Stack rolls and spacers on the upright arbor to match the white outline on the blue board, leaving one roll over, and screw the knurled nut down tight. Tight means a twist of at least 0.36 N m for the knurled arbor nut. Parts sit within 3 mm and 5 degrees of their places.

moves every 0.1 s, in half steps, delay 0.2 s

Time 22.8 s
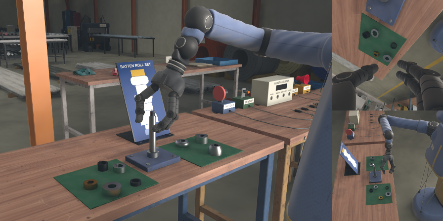C515 R484580504459588477582525448046t500465677i515533678m485533678e596515597

R485536490495536478500e450460478
R485534490496538476500e444450472
R485536490498536477500e442454468
R485536490500536478500e443452466
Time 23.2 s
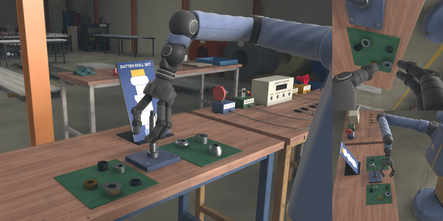C515 R480589502470594483567508427046t500465677i515533678m485533678e583505591

R488536490501538479500e442466465
R486534489502538482500e443478466
R485538490502538482500e442472461
R486538491503538481500e441468458
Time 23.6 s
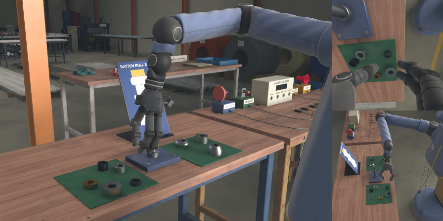C515 R477597501481598489544499410046t500465677i515533678m485533678e570497584

R488538492505538482500e440466452
R488536492506538483500e442482456
R491536492507538485500e444490455
R494532494506532487500e453482458
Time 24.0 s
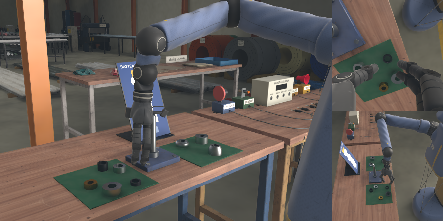C515 R475606500493600496516497401046t500465677i515533678m485533678e557490573

R498522496505524492500e467488470
R499510497503512495500
R501502498501504498500
hold
